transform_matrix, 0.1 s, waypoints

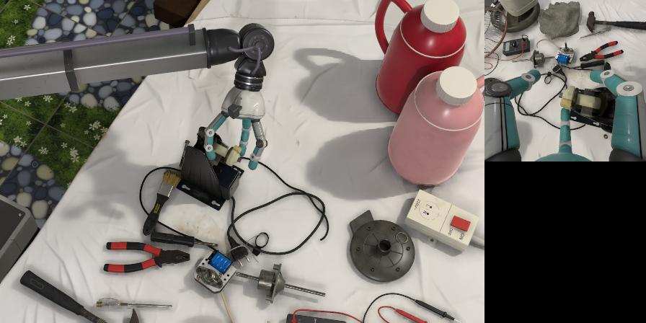R 444 -793 206, -70 -19 -68, 19 88 -44, 86, tips 0 -51 147, 44 26 147, -44 26 147. Camera -263 -1140 1742, 41 19 -89, 46 -89 2
matrix: -0.685 0.186 -0.704 0.444 0.438 0.878 -0.194 -0.793 0.582 -0.442 -0.683 0.206; gripper: 0.086; thumb: 0.000 -0.051 0.147; index: 0.044 0.026 0.147; middle: -0.044 0.026 0.147

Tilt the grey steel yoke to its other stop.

matrix: -0.697 0.274 -0.663 0.427 0.492 0.856 -0.162 -0.790 0.522 -0.439 -0.731 0.195; index: 0.045 0.026 0.147
